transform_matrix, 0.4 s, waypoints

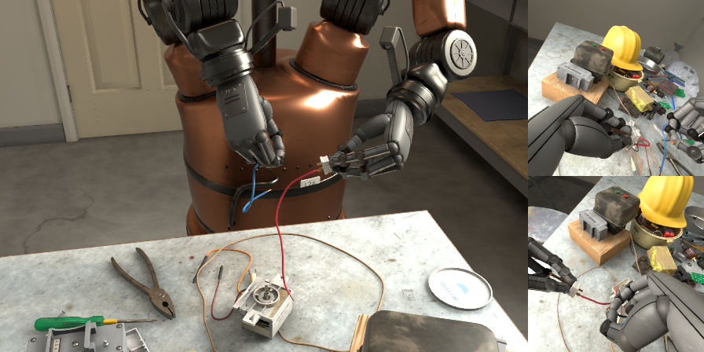R 499 -72 183, -19 52 -83, 91 -22 -34, 0, tips 15 32 90, 16 43 91, 5 37 54, -8 36 48. L 518 -1 179, -5 -91 -40, -97 -6 24, 0, tips 13 -34 105, 21 -44 106, 5 -43 105, -8 -36 48. Camera 1094 -199 519, -85 15 -51, 18 98 0
right matrix: 0.365 0.912 -0.186 0.499 0.823 -0.223 0.523 -0.072 0.435 -0.344 -0.832 0.183; gripper: 0.000; thumb: 0.015 0.032 0.090; index: 0.016 0.043 0.091; middle: 0.005 0.037 0.054; ring: -0.008 0.036 0.048
left matrix: 0.243 -0.969 -0.047 0.518 -0.403 -0.057 -0.913 -0.001 0.882 0.241 -0.405 0.179; gripper: 0.000; thumb: 0.013 -0.034 0.105; index: 0.021 -0.044 0.106; middle: 0.005 -0.043 0.105; ring: -0.008 -0.036 0.048

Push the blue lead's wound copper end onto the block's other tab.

right matrix: 0.348 0.920 -0.181 0.510 0.817 -0.203 0.539 -0.051 0.459 -0.336 -0.822 0.170; thumb: 0.015 0.035 0.089; index: 0.017 0.040 0.089; middle: 0.005 0.037 0.055; ring: -0.008 0.036 0.049
left thumb: 0.014 -0.041 0.102; index: 0.019 -0.041 0.105; middle: 0.005 -0.039 0.103
